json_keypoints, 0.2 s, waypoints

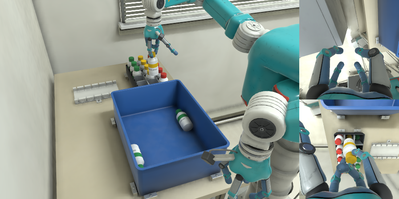R 323 -525 224, 0 0 -100, 55 -84 0, 72, tips 0 -103 101, 18 0 127, 0 -17 79, -18 0 127. L 482 123 200, -1 1 -100, 27 -96 -1, 43, tips 0 28 123, 28 0 123, 0 -28 123, -28 0 123. Base. Camera 818 296 693, -40 -69 -60, -86 50 -1
{"right": {"points": [323.2, -524.5, 343.9, 297.8, -485.9, 223.9, 348.3, -563.4, 224.0], "thumb": [0.0, -102.9, 101.5], "index": [18.1, 0.0, 127.0], "middle": [0.0, -17.0, 79.4], "ring": [-17.6, 0.0, 127.1]}, "left": {"points": [483.4, 121.8, 320.4, 490.4, 92.7, 200.0, 473.4, 153.0, 200.8], "thumb": [0.0, 28.1, 123.0], "index": [27.8, 0.0, 123.1], "middle": [0.0, -28.0, 123.3], "ring": [-28.1, 0.0, 123.0]}, "base": [0.0, 0.0, 0.000]}

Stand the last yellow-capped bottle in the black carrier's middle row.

{"right": {"points": [324.0, -524.5, 333.1, 298.6, -486.0, 213.1, 349.1, -563.5, 213.2], "index": [12.3, 0.0, 125.1], "middle": [0.0, -16.9, 79.4], "ring": [-12.5, 0.0, 125.2]}, "left": {"points": [483.4, 121.8, 320.4, 490.3, 92.9, 200.0, 473.4, 152.9, 200.8], "thumb": [0.0, 27.9, 123.0], "index": [28.1, 0.0, 123.0], "middle": [0.0, -28.1, 123.3], "ring": [-28.0, 0.0, 123.1]}}
